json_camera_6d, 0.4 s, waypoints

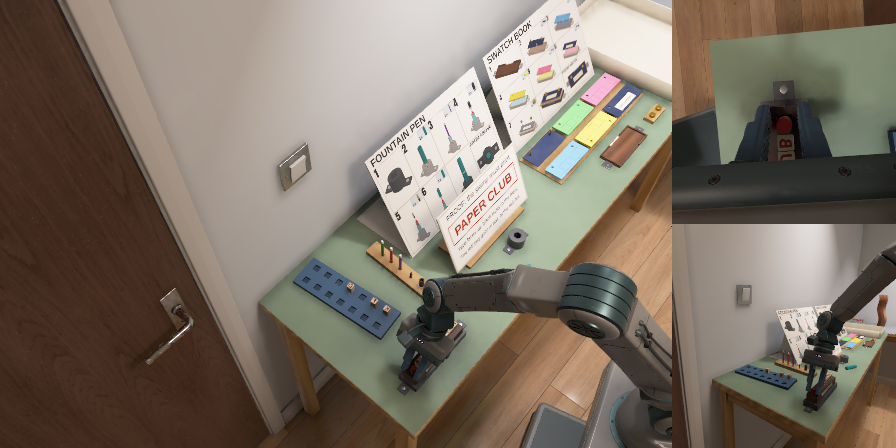R 167 317 1392, -22 79 57, -73 -52 44, 23. Base. Camera 1389, -7 -58 -81
{"arm": {"position": [0.167, 0.317, 1.392], "rotation": [-0.649, 0.323, -0.689, -0.729, -0.521, 0.443], "gripper": 0.023}, "base": [0.000, 0.000, 0.000]}

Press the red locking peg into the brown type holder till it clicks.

{"arm": {"position": [0.170, 0.278, 1.351], "rotation": [-0.648, 0.322, -0.690, -0.730, -0.522, 0.441], "gripper": 0.063}, "base": [0.000, 0.000, 0.000]}
